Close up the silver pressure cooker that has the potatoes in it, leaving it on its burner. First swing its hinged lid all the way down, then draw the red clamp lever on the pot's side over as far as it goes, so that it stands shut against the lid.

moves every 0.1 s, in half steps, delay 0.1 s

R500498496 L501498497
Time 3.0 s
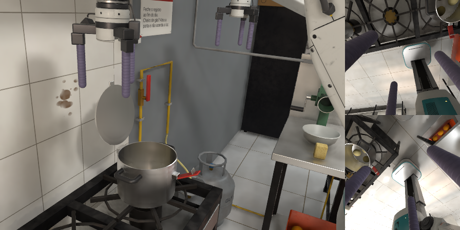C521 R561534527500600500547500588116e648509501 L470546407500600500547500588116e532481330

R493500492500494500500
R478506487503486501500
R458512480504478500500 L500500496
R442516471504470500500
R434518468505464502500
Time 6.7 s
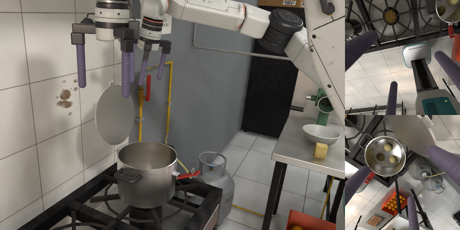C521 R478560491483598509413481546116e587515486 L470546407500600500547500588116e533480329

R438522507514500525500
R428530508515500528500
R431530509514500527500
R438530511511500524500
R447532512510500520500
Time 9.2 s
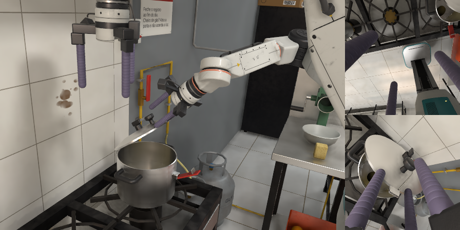C521 R496593474437571533438429534063e615531508 L470546407500600500547500588116e533481330

R538578477
R528574483
R519566488
R514556492
R509540495
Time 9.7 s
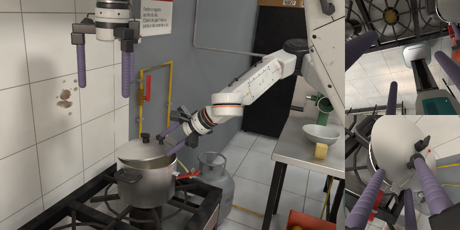C521 R504612470438571533438429534063e614537510 L470546407500600500547500588116e533481330

R503526497
R501516497e492524501
R501508497e497526503
R501506497e499518503
R501504497
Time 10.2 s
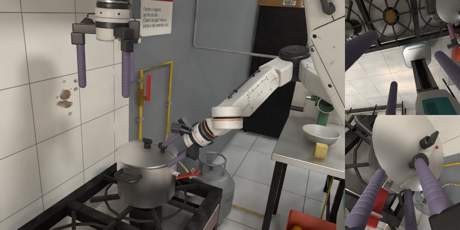C521 R505620469438571533438430534063e613543511 L470546407500600500547500588116e533480330

R501506497
R499506498
R499504498
R499504498
hold
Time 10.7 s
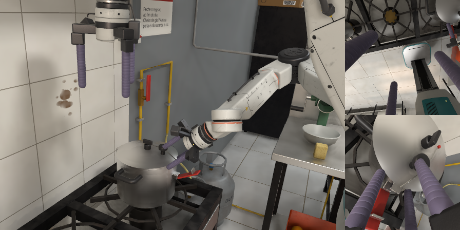C521 R505622469438571533438430534063e612545511 L470546407500600500547500588116e533481330

hold
hold
R518482491
R534464483
R546452476
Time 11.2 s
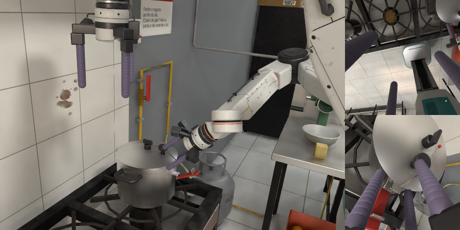C521 R507620468438571533438430534063e615543511 L470547407500600500547500588116e533481330

R555454470
R562472466
R565498462
R556526468
R540546476e497542508
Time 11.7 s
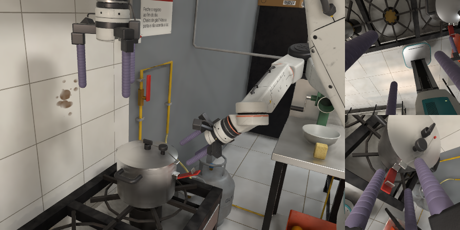C521 R521613460438571533438429534063e620540512 L471546407500600500547500588116e533481330

R517552489e492560507
R495548504e491552504
R477528513e492530501
R469506514e490514497
R470480511
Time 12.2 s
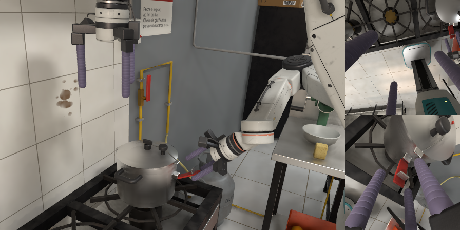C521 R523625460438571533438429534063e618551513 L470546407500600500547500588116e533480330

R476464511
R475456512
R471462513
R470470516
R472476515
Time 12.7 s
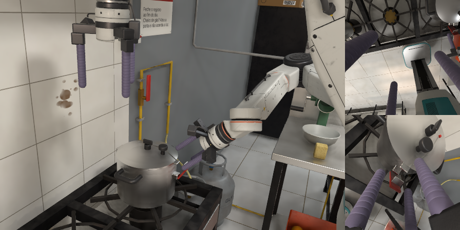C521 R516617463438571533438430534063e619548513 L470546407500600500547500588116e533481330

R475484512
R479490508
R487492505
R491494504
R491496505
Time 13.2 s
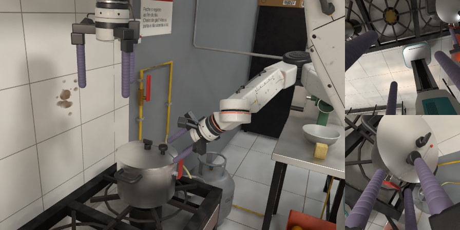C521 R509614467438571533437430534064e617547512 L470546407500600500547500588116e533481330

R493496503
R506490498
R518482491501500502515
R531464481499500498500
R540446476498500494534
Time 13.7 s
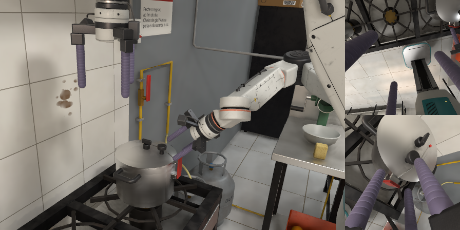C521 R511611466438571533437430534074e619545513 L470547407500600500547500588116e533481330

R544436475496500489500
R542432475492500484521
R534428478490502480500
R531432481490502480500
R526442484491500482500
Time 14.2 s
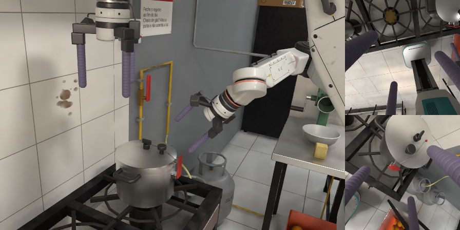C521 R520595461446579529430439538116e623537512 L471546407500600500547500588116e533481330

R520456486492500486500
R512476491
R503492497499500496500
hold
hold
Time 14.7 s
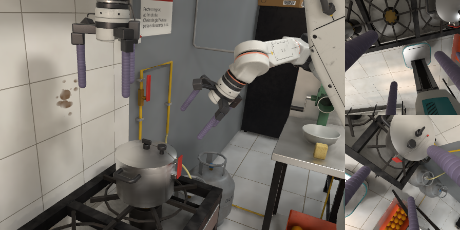C521 R525586458455586525425448541116e624532511 L470546407500600500547500588116e533481330

hold
hold
hold
hold
hold
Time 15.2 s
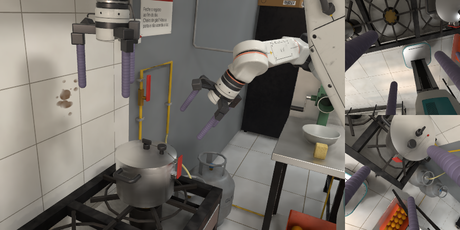C521 R525586459455586524424449541116e624532511 L470546407500600500547500588116e533481330

hold
hold
hold
hold
hold
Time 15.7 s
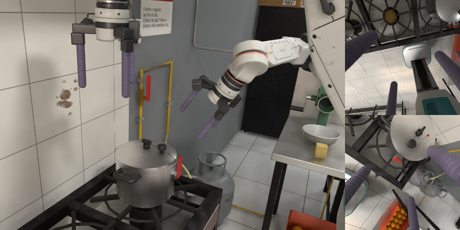C521 R524586459455586524424449541116e624532511 L470546407500600500547500588116e533481330

done
